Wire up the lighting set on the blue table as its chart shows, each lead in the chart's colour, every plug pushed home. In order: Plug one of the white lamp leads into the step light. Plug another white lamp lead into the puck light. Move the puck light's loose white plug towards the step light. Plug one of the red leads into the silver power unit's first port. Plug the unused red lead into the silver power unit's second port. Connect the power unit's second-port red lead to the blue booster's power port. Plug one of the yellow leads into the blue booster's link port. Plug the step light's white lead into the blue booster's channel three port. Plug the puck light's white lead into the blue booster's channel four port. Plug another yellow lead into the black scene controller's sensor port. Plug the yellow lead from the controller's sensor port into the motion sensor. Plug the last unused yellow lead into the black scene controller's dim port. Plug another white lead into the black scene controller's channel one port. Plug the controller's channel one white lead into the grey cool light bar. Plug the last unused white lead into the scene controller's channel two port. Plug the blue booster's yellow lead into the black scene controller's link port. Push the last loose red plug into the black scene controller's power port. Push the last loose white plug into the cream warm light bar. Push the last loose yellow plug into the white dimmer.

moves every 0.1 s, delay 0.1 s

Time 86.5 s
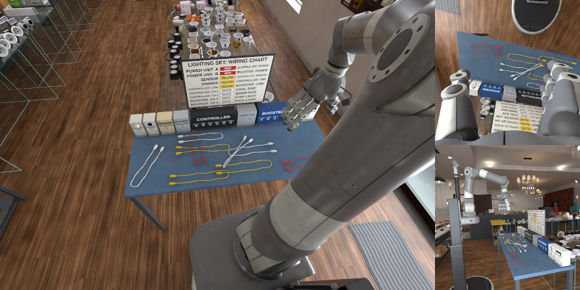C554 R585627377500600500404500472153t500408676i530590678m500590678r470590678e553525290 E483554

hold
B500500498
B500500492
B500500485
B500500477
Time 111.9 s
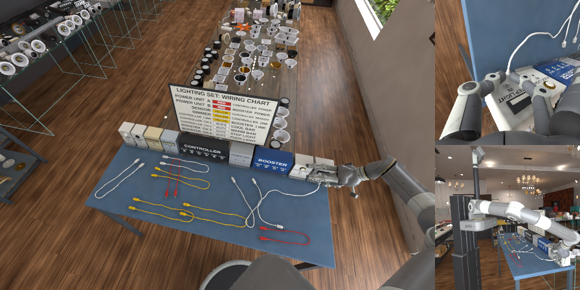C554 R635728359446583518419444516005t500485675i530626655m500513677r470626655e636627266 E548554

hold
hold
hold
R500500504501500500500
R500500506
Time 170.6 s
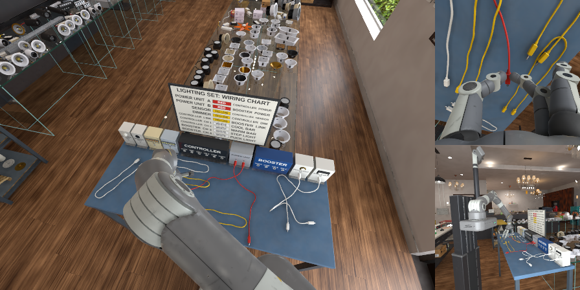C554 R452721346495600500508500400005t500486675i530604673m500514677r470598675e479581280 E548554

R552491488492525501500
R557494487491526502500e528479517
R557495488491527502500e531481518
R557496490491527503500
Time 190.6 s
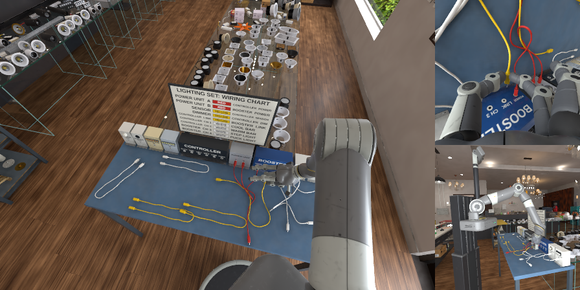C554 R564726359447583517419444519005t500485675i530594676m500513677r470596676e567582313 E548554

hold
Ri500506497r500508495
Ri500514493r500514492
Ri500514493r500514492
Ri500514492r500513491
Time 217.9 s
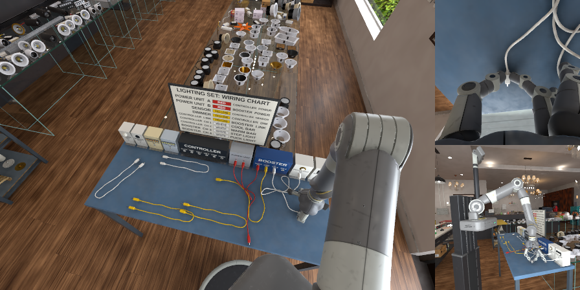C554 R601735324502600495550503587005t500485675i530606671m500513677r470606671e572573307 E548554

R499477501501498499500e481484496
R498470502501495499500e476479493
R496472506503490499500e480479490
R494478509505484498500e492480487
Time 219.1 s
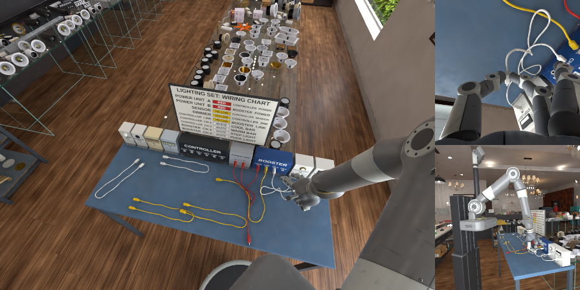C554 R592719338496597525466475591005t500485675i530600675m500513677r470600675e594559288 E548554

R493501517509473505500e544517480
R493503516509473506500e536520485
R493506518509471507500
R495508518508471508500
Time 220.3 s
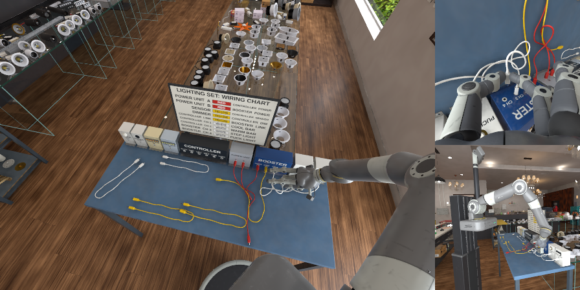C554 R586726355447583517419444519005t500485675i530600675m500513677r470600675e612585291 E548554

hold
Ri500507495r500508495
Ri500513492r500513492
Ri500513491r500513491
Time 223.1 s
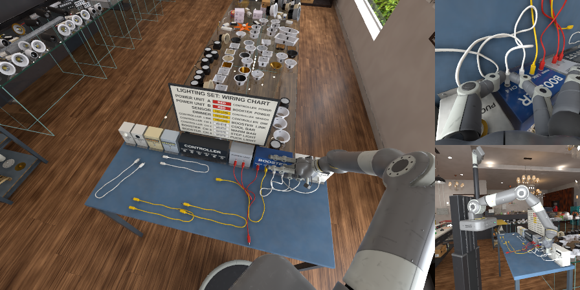C554 R589729371448582522421444524005t500485675i530624658m500513677r470625657e610594297 E548554

R502499509501500500500
R502500509
R502500509
hold
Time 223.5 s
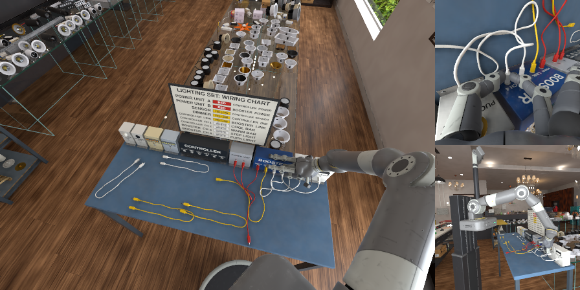C554 R590729372448582522421444523005t500485675i530624658m500513677r470625657e609595297 E548554

R501500503
R500500501500500501500
hold
R500501501
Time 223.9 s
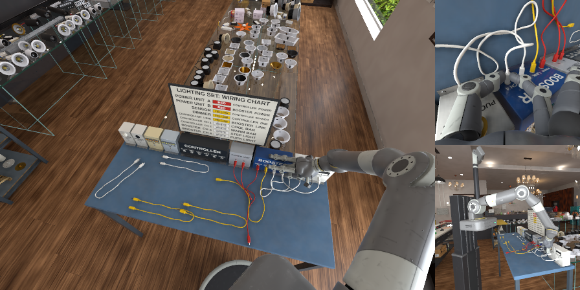C554 R590728372447582522421443523005t500485675i530624658m500513677r470625657e609595297 E548554

R500501501500501500500
hold
Rt500516493i500503498m500475488
R501500500t500506498i500501499m500491497r500501500
R500500500t500499500i500499500m500501500
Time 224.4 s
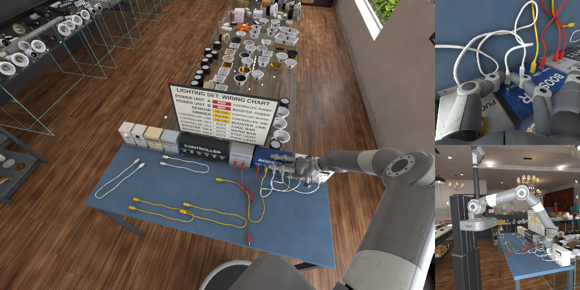C554 R590728372448582522421444524005t500485675i530625657m500513677r470625657e609594297 E548554

Rt500498500i500499501m500502500
Rt500497500m500503500
Rt500496500m500503500r500499501
Rt500494500m500505500r500500501
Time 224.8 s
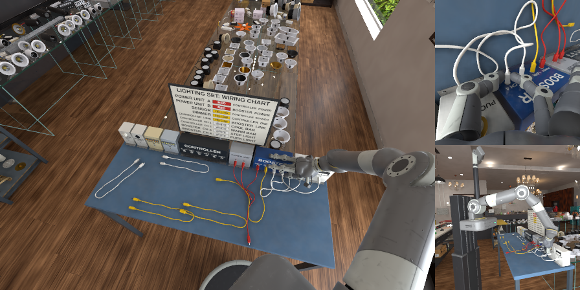C554 R590728372448582522421444524011t500482675i530624657m500516677r470625656e609594297 E548554

R500501500t500493500
Rt500493500
R502501500t500493501i500501499m500502501
hold
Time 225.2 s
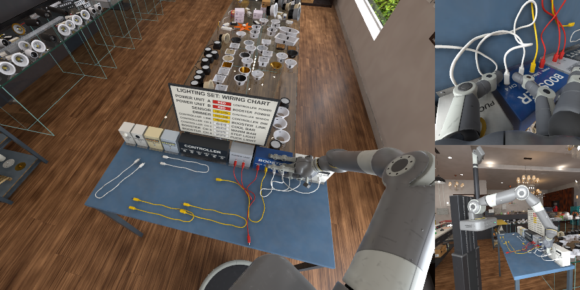C554 R589728372448583522421444524021t500477675i530624658m500520677r470624657e609594297 E548554

hold
hold
hold
R502499499t500498500
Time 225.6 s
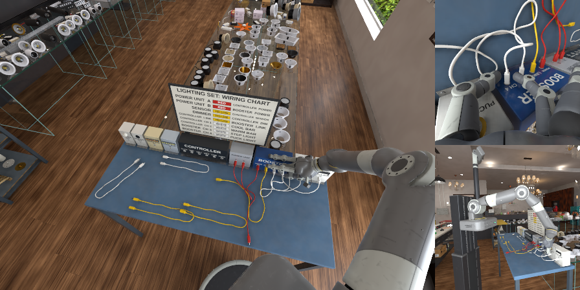C554 R590728372448583522421444524024t500474676i530625657m500522678r470624658e609594297 E548554

R504496497
R505492493t500499500
R503486485t500501500
R500483476499499499500t500503500
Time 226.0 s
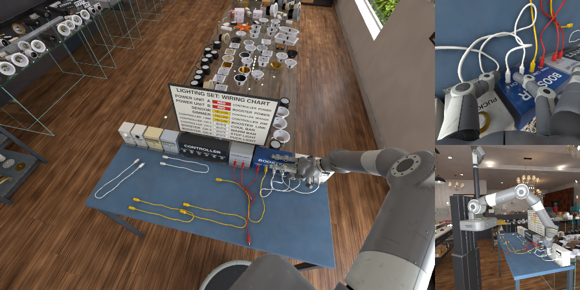C554 R591725368448582522421444524026t500473676i530625657m500522678r470624658e610590294 E548554

R499484471498499497500
R497488471497499494500
R495491477496499490500
R493492484494499488500e463470511
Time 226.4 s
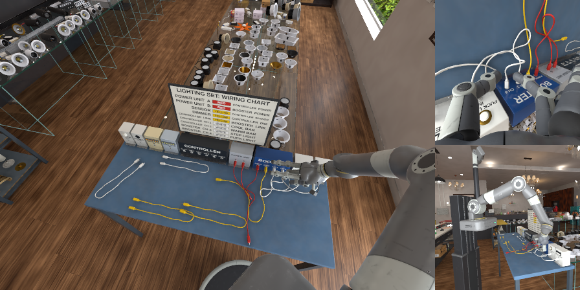C554 R590719356456588519416452525023t500476676i530625657m500522678r470624658e605576291 E548554

R494493487493499487500e454473515
R494494489493499486500e449477516
R496494490493499486500e449481515
R497494492494499488500e455486512
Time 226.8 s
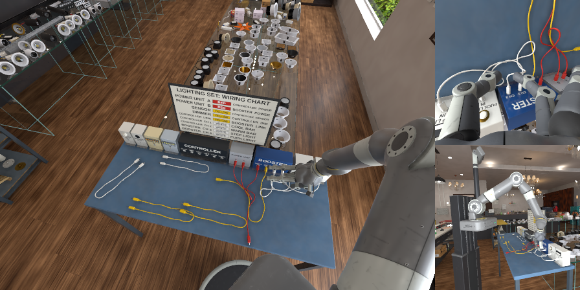C554 R588716350474596509408473528023t500476676i530625657m500522678r470624658e586565297 E548554

R497496495496499491500e465491509
R498498497498499494500e475495506
hold
R499499500499500499500
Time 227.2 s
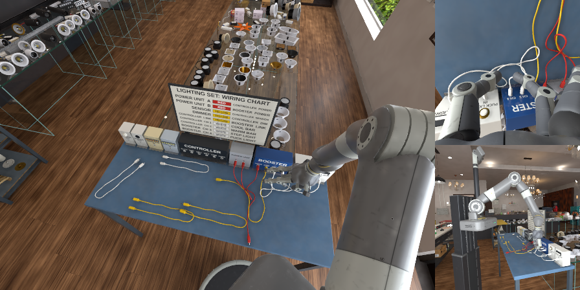C554 R588715349483598506406482528023t500476676i530625657m500522678r470624658e575563300 E548554

hold
R500500500
hold
hold
hold
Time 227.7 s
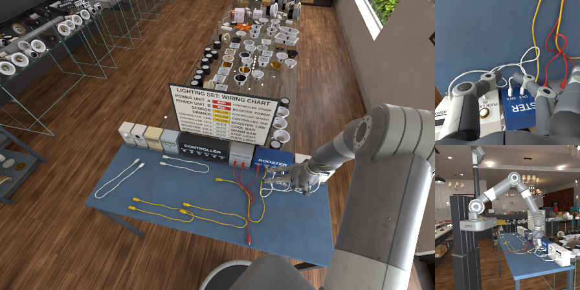C554 R587715349483598505406483528023t500476676i530625657m500522678r470624658e574563300 E548554

R500501499
hold
hold
hold
R501500500 B500500498
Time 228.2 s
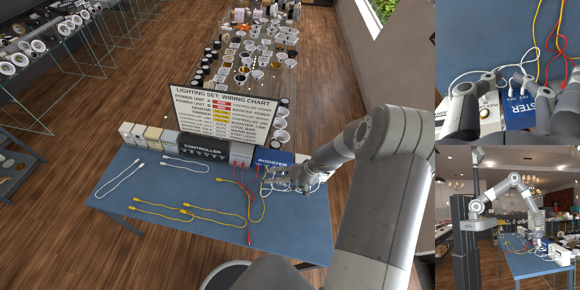C554 R588715348483598505406483528023t500476676i530625657m500522678r470624658e575563300 E548554

B500500491
B500500480
R501499499 B500500469
B500500459
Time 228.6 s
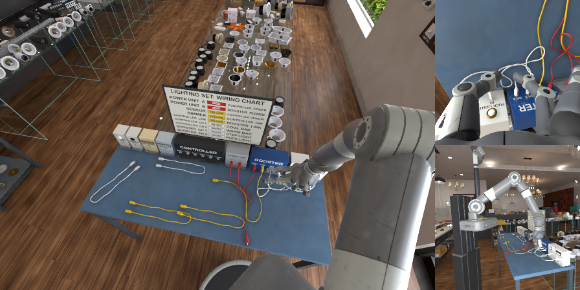C554 R588715348484599505406483528023t500476676i530625657m500522678r470624658e575563300 E548554

R501500499 B500500450
B500500443
R501500500 B500500437
B500500431
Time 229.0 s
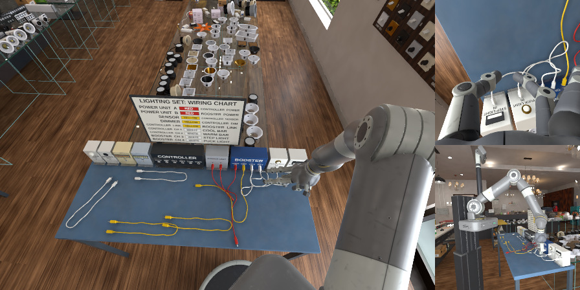C554 R588715348483598505406483528023t500476676i530625657m500522678r470624658e575563300 E548554

R501500499500501500500 B500500427
B500500424
B500500422
B500500423
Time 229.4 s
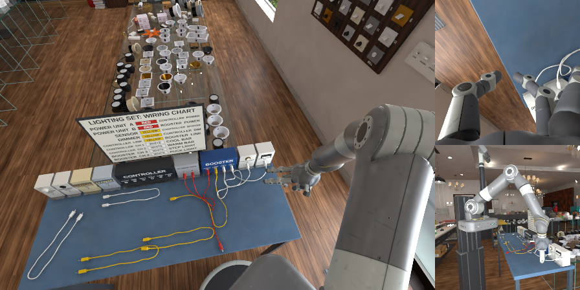C554 R588715348484598505406483529023t500476676i530625657m500522678r470624658e575563300 E548554

B500500425
B500500429
B500500434
B500500439
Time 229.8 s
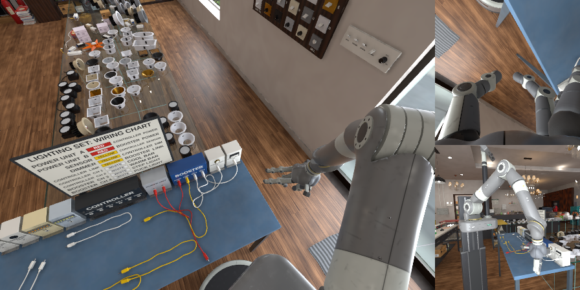C554 R588715348483598505406483529023t500476676i530625657m500522678r470624658e575563300 E548554

B500500446
R499500500 B500500455
B500500465
B500500474
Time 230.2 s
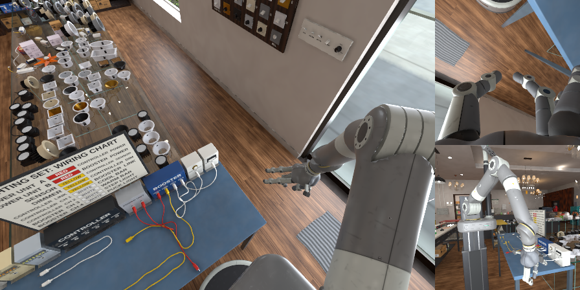C554 R588715348483598505406482529023t500476676i530625657m500522678r470624658e575563300 E548554

R499499501 B500500484
R499499501500499500500
B495500499
B486500501
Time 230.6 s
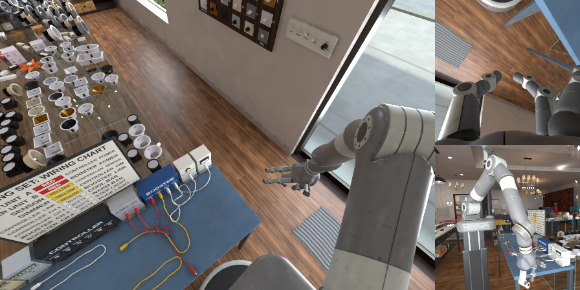C554 R588715348483598505406482528023t500476676i530625657m500522678r470624658e574563299 E548554

B476500501
R498499498 B467500501
B459500500
B453500500
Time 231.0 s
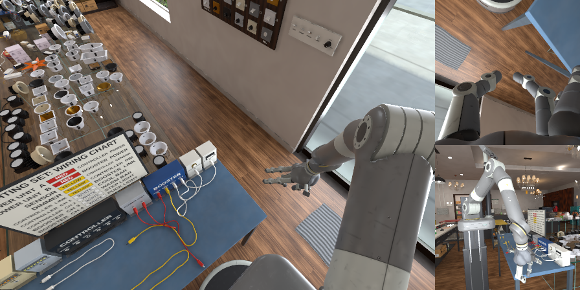C554 R588715348483598505406482528023t500476676i530625657m500522678r470624658e574563300 E548554

B446500500
B441500500
B437500500
B434500500
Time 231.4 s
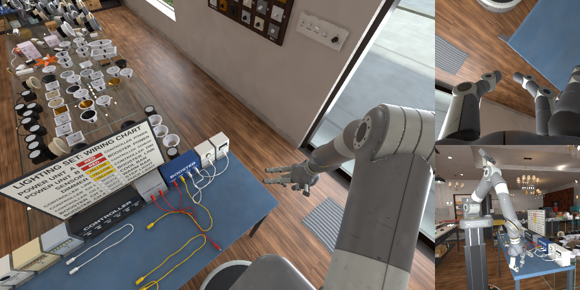C554 R588715348483598505406482528023t500476676i530625657m500522678r470624658e575563300 E548554

B433500500
B434500500
B435500499
B438500499
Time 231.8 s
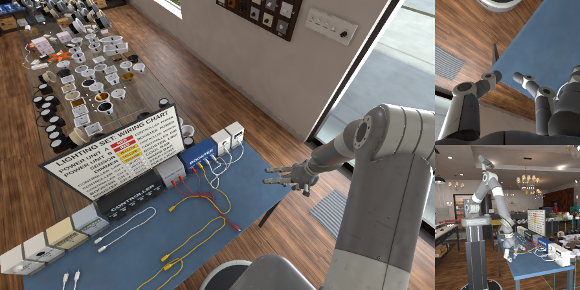C554 R588715348483598505406483528023t500476676i530625657m500522678r470624658e575563300 E548554

B442500500
B448500500
B454500500
B461500500
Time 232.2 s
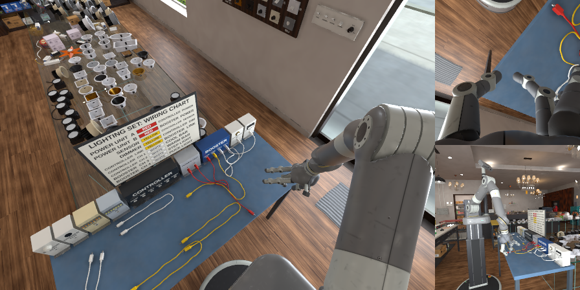C554 R588715348483598505406483528023t500476676i530625657m500522678r470624658e575563300 E548554

B470500500
B479500500
B488500500
B496500501
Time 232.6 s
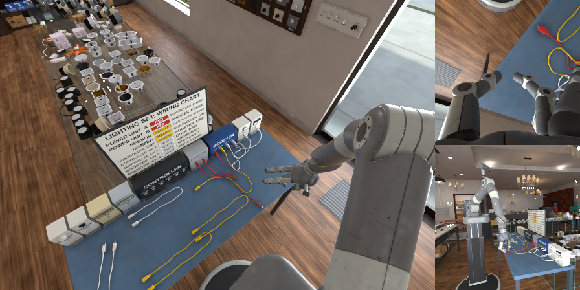C554 R588715349484598505406483528023t500476676i530625657m500522678r470624658e575563300 E548554

B500500506
B500500515
B500500525
R498499500 B500500533
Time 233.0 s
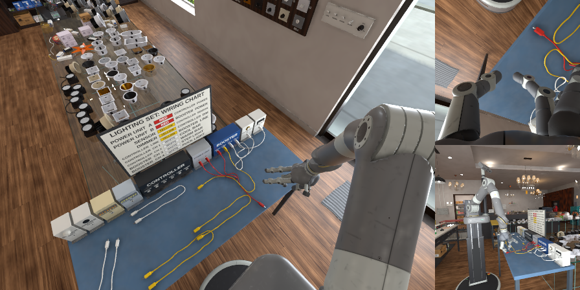C554 R588715348483598505406482528023t500476676i530625657m500522678r470624658e575563300 E548554

B500500541
B501500549
R499500500 B501500556
B500500561
